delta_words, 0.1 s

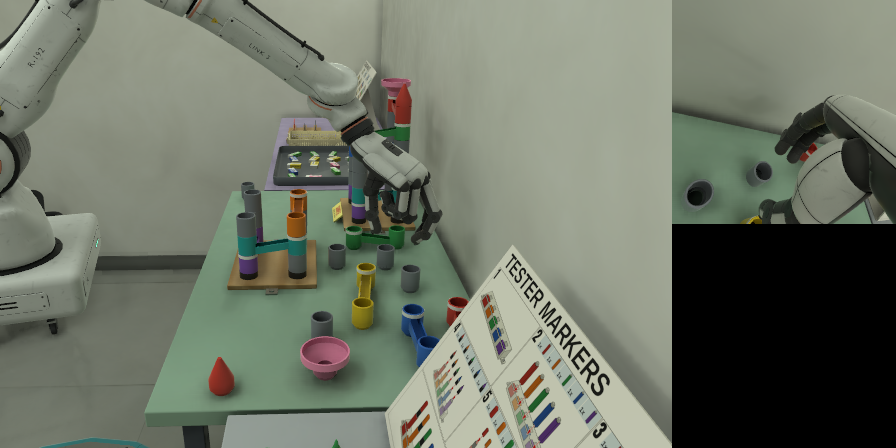R 121 427 1007, -1 100 1, 92 2 -40, 63, tips 22 24 177, 33 109 178, 9 109 178, -14 57 94, -31 55 84. Base. Camera 556, 0 38 92, 100 0 0

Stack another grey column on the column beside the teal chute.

R right 22 down 24 near 10 cw 3 tipright 1 close 1t500501500i500499500m500499500r500500500l501500500 B500500500
